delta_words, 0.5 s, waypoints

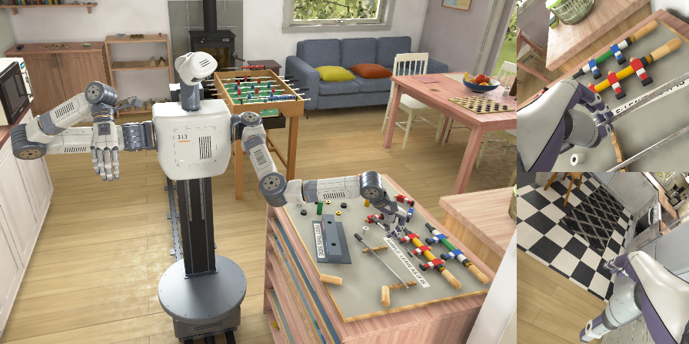R -428 577 1036, 0 100 0, 26 0 -97, 96, tips 15 -12 123, 21 106 124, 4 106 125, -13 107 122, -28 104 102. L 475 831 1050, 0 100 -8, -95 -2 -31, 3, tips 16 -37 124, 24 -55 126, 7 -55 125, -10 -42 56, -22 -42 51. Base. Camera 932, 1 49 87, 100 -2 0

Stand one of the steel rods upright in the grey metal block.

R right 0 L right 14 up 32 away 52 tipnear 3 ccw 3 tipleft 1 close 3t502488496i499506498m499506497r500500501l500500500
